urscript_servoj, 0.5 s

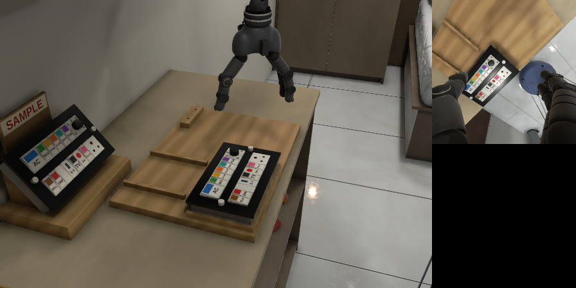R joints 139 24 -118 110 -70 39 -38, 675 -72 224, 0 0 -100, -87 -48 0, 149, tips 0 -87 177, 15 85 178, -15 85 178. Torso joints 466. Base. Camera 587 876 697, 16 -83 -54, -98 -18 -1
servoj([2.4227, 0.4232, -2.0671, 1.9149, -1.2172, 0.6792, -0.6583])
rq_move(5)
set_thumb([0.000, -0.087, 0.177])
set_index([0.015, 0.085, 0.178])
set_middle([-0.015, 0.085, 0.178])
set_torso([0.466])
set_base([0.000, 0.000, 0.0000])

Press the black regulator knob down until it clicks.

servoj([2.4550, 0.4230, -2.0691, 1.9041, -1.2304, 0.7167, -0.6762])
rq_move(0)
set_thumb([0.000, -0.092, 0.177])
set_index([0.015, 0.090, 0.178])
set_middle([-0.015, 0.090, 0.178])
set_base([0.000, 0.000, 0.0001])
